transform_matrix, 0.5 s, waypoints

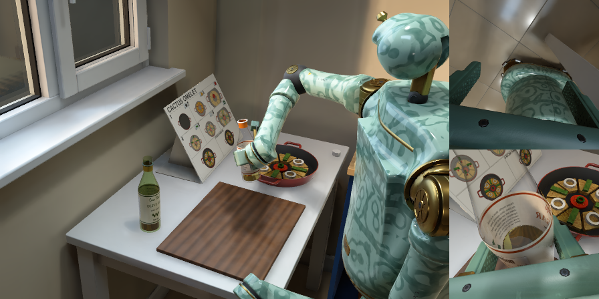R 389 -441 928, 15 -84 -52, -94 -28 18, 61. L 377 165 709, 0 0 -100, 0 -100 0, 110. Base. Camera 442 931 1662, 1 -89 -46, -100 -4 4
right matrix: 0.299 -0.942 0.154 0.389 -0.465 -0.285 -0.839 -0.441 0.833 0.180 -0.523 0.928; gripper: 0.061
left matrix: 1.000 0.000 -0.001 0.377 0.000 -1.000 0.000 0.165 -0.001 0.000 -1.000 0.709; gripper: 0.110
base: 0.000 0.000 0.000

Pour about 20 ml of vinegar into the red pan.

right matrix: 0.381 -0.902 -0.202 0.299 -0.635 -0.096 -0.766 -0.461 0.672 0.420 -0.610 0.925; gripper: 0.051
left matrix: 1.000 0.000 0.000 0.377 0.000 -1.000 0.001 0.165 0.000 -0.001 -1.000 0.709
